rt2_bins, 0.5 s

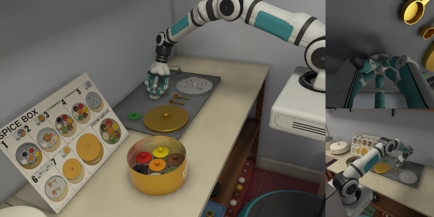R 767 -17 30, 8 38 -92, 18 90 39, 21, tips 0 -16 146, 19 -7 147, 12 16 147, -12 16 146, -18 -6 146. Base. Camera 1 960 708, 51 -68 -53, -83 -55 -9

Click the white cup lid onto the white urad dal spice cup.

0 128 128 127 128 128 128 235 128 133 128 124 130 128 126 125 128 131 125 128 132 130 129 128 128 128
